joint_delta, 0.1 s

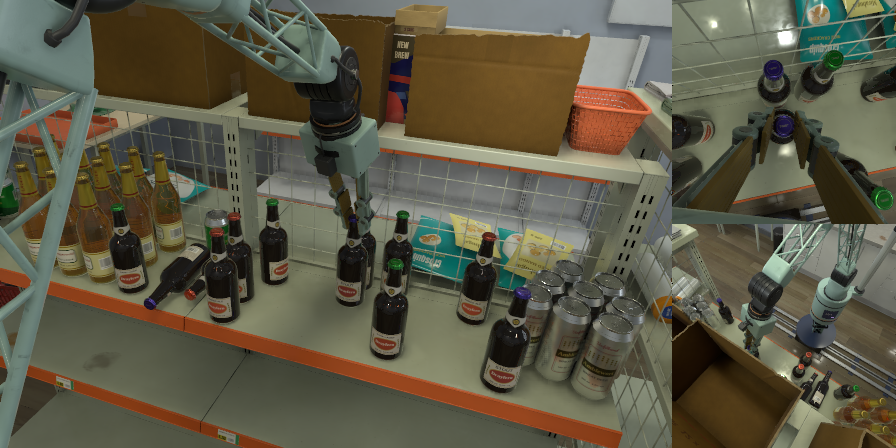R joints 39 25 93 -5 43 12, 691 -558 1195, 23 -26 -94, -75 -67 0, 28. Torso joints 91. Base. Camera -146 -315 1668, 85 -20 -49, -21 -98 4

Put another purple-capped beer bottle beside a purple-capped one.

R501499499503503496472 B500500500
